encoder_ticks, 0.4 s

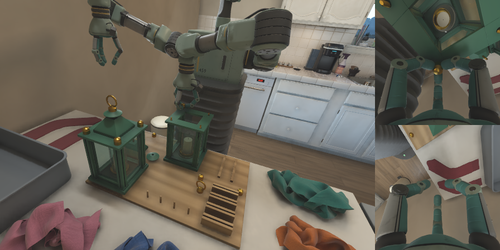R joints 144 66 -122 115 -107 122 -121, 370 -372 360, 0 0 -100, 55 -83 0, 34, tips 0 -25 146, 22 13 146, -22 13 146. L joints 108 2 -100 121 -105 87 86, 307 -55 210, 0 0 -100, 100 -7 0, 16, tips 0 17 131, 13 -7 132, -14 -7 132. Torso joints 392. Base. Camera 963 186 530, -83 -27 -50, -36 93 9
3691,2803,655,3358,835,3437,672,34,0,-25,146,22,13,146,-22,13,146,3276,2073,907,3425,858,3036,3030,16,0,17,131,13,-7,132,-14,-7,132,392,0,0,2048

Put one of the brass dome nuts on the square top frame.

3690,2802,655,3357,835,3437,672,35,0,-25,146,22,13,146,-22,13,146,3311,2068,874,3423,897,2979,2404,1,0,13,129,8,-3,128,-7,-3,128,392,0,0,2048
